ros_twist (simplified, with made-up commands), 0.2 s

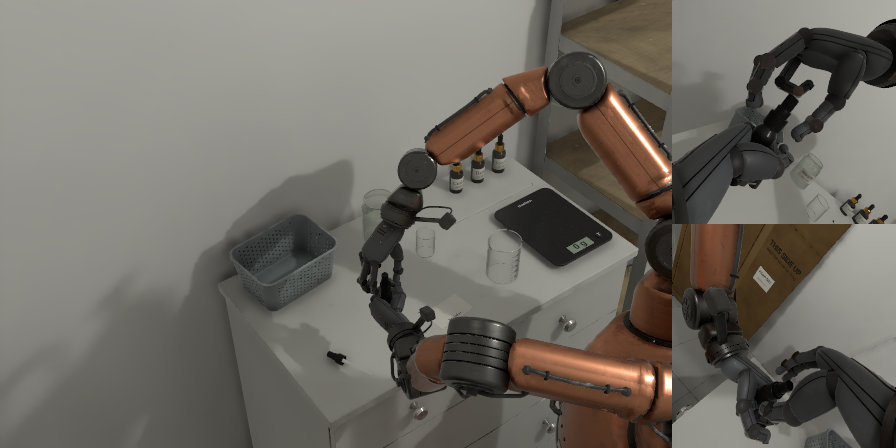R 526 -101 1065, -9 7 -99, 65 76 0, 38, tips 12 14 105, 20 64 106, 5 64 105, -8 34 55. L 512 -153 1019, -17 -99 -1, -99 17 0, 0, tips 20 -54 89, 17 -34 56, 3 -31 54, -8 -29 48. Camera 318 1041 2218, 19 -73 -66, -98 -21 -5

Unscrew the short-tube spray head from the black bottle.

right_twist: {linear: {x: -0.002, y: 0.002, z: -0.003}, angular: {x: -0.11, y: -0.30, z: 0.18}}
right_gripper: {position: 0.037}
right_thumb: {thumb_x: 0.000, thumb_y: 0.000, thumb_z: 0.000}
right_index: {index_x: 0.000, index_y: 0.000, index_z: 0.000}
right_middle: {middle_x: 0.000, middle_y: 0.000, middle_z: 0.000}
right_ring: {ring_x: 0.000, ring_y: 0.000, ring_z: 0.000}
left_twist: {linear: {x: 0.000, y: 0.000, z: 0.000}, angular: {x: 0.00, y: 0.00, z: 0.00}}
left_gripper: {position: 0.000}
left_thumb: {thumb_x: 0.000, thumb_y: 0.000, thumb_z: 0.000}
left_index: {index_x: 0.000, index_y: 0.000, index_z: 0.000}
left_middle: {middle_x: 0.000, middle_y: 0.000, middle_z: 0.000}
left_ring: {ring_x: 0.000, ring_y: 0.000, ring_z: 0.000}
